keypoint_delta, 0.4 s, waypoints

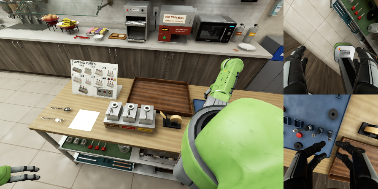R 458 599 546, 0 100 0, -99 0 -14, 25, tips 19 -21 147, 18 20 146, -18 21 147, -18 -20 146. L -512 614 92, 0 100 0, 82 0 57, 126, tips 18 74 147, 18 -74 147, -18 -74 147, -18 74 147. Base. Head -35 45. Camera 803, 0 71 71, 100 0 0

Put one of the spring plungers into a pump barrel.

R503564507503500502494499497t500500500i500500500m500500500r500501500 L500500500 B500500500
